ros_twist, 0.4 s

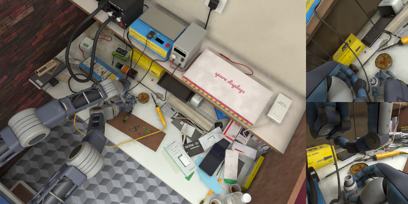R 955 -48 15, 76 37 -53, 44 -90 1, 24, tips 13 22 104, 20 60 105, 5 59 104, -8 34 51. L 928 -44 103, 0 0 -100, -99 -10 0, 8, tips 15 -24 90, 15 -53 92, 6 -37 55, -9 -36 49. Camera 467 -397 1248, 40 17 -90, 59 -80 11

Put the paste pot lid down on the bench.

right_twist: {linear: {x: 0.002, y: 0.000, z: -0.001}, angular: {x: 0.00, y: 0.00, z: 0.00}}
right_gripper: {position: 0.038}
right_thumb: {thumb_x: 0.000, thumb_y: -0.003, thumb_z: 0.000}
right_index: {index_x: 0.001, index_y: 0.004, index_z: -0.003}
right_middle: {middle_x: 0.000, middle_y: 0.005, middle_z: 0.002}
right_ring: {ring_x: 0.000, ring_y: 0.003, ring_z: 0.005}
left_twist: {linear: {x: 0.000, y: 0.000, z: 0.000}, angular: {x: 0.00, y: 0.00, z: 0.00}}
left_gripper: {position: 0.005}
left_thumb: {thumb_x: 0.000, thumb_y: 0.000, thumb_z: 0.000}
left_index: {index_x: 0.000, index_y: 0.000, index_z: 0.000}
left_middle: {middle_x: 0.000, middle_y: 0.000, middle_z: 0.000}
left_ring: {ring_x: 0.000, ring_y: 0.000, ring_z: 0.000}
